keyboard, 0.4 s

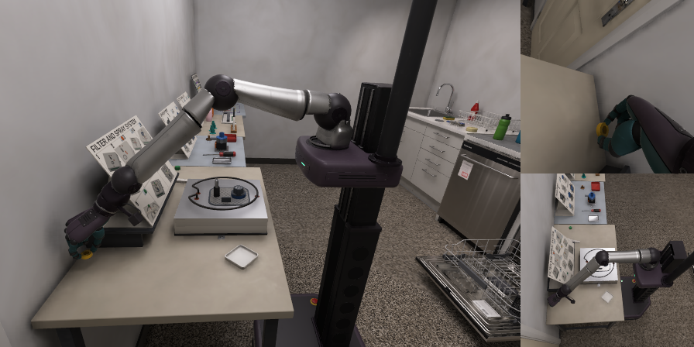R -451 523 606, -26 94 22, -64 0 -77, 11, tips 14 29 125, 15 66 126, 7 44 66, -10 41 58, -22 41 53. Base. Camera 589, 2 40 92, 100 -6 0

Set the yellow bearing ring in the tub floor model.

> d11 r13 w8 q1 x10 ring -1 1 1 little 0 0 1
